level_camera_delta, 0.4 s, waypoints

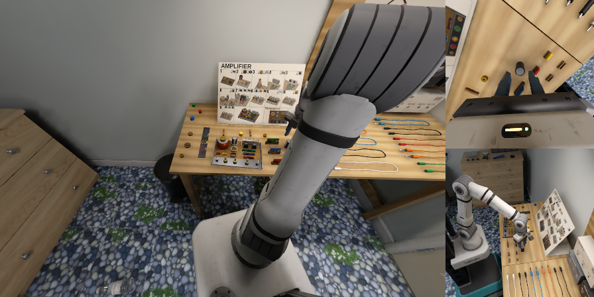R 310 478 471, 0 100 0, 59 0 -81, 37. Base. Head -14 50. Camera 552, 0 77 64, 100 0 0

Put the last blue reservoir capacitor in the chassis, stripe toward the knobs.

R500501500500561500500 B500500500
